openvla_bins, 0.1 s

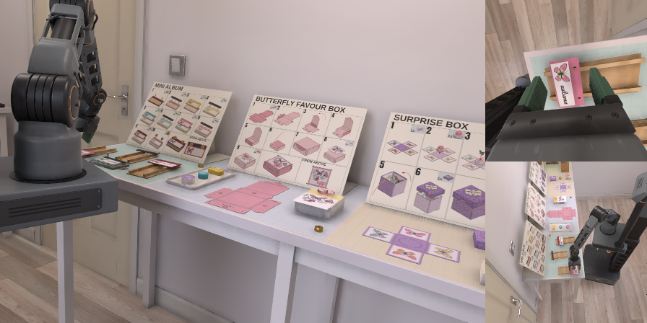R -591 -79 1381, -45 79 41, 48 -17 86, 73. Camera 356, 9 -97 -23

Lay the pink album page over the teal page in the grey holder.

128 135 128 128 127 128 199
